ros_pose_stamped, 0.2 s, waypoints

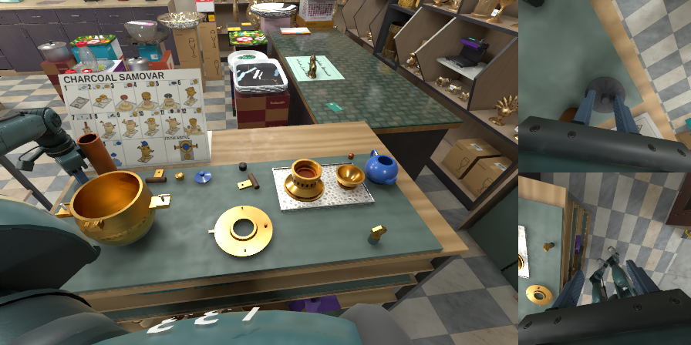R 335 -288 311, -1 0 -100, -57 -82 0, 72. L 350 710 33, -1 1 -100, 26 96 1, 32. Base. Head 23 44. Camera 105 33 548, 66 28 -70, 39 -92 0
right_pose: {position: {x: 0.3355, y: -0.2882, z: 0.3111}, orientation: {x: 0.955, y: -0.297, z: -0.003, w: 0.001}}
right_gripper: {position: 0.0718}
left_pose: {position: {x: 0.3497, y: 0.7096, z: 0.0331}, orientation: {x: -0.132, y: -0.991, z: -0.004, w: 0.006}}
left_gripper: {position: 0.0325}
base: {forward: 0.0000, left: 0.0000, turn_left: 0.000}
head: {pan: 0.406, tilt: 0.769}

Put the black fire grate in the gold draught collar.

right_pose: {position: {x: 0.3354, y: -0.2883, z: 0.3114}, orientation: {x: 0.955, y: -0.297, z: -0.003, w: 0.001}}
left_pose: {position: {x: 0.3494, y: 0.7099, z: 0.0323}, orientation: {x: -0.132, y: -0.991, z: -0.005, w: 0.005}}
